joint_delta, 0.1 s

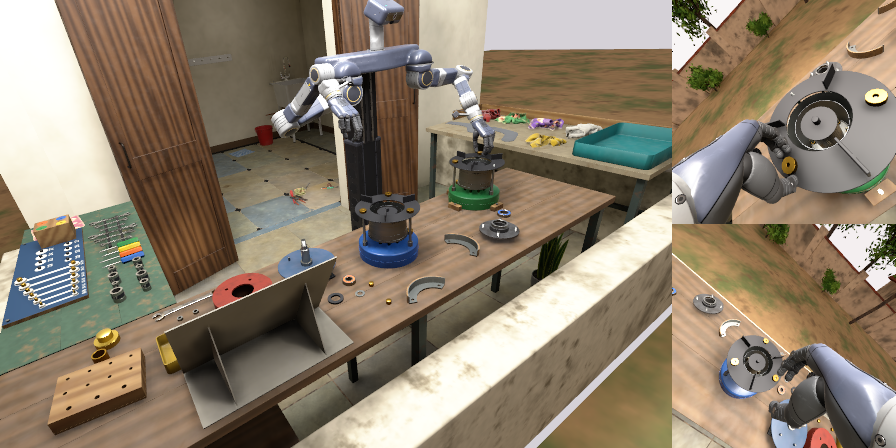R joints 97 77 -52 111 87 -93 5, 368 -410 425, 0 0 -100, 100 8 0, 38, tips 15 20 125, 24 73 125, 6 73 126, -10 40 66, -21 39 60. L joints 87 81 -113 122 44 -46 45, 403 282 208, -1 0 -100, -99 12 1, 33, tips 15 -23 124, 24 -71 126, 7 -70 125, -10 -40 66, -22 -39 60. Torso joints 701. Base. Camera 1460 -1162 782, -76 45 -47, 55 83 -9

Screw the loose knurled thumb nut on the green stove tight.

R500500500500500500500501t500500500i500500500m500500500l500500500 L501497498504495497503499t500500500m500500500r500500500l500500500 B500500500
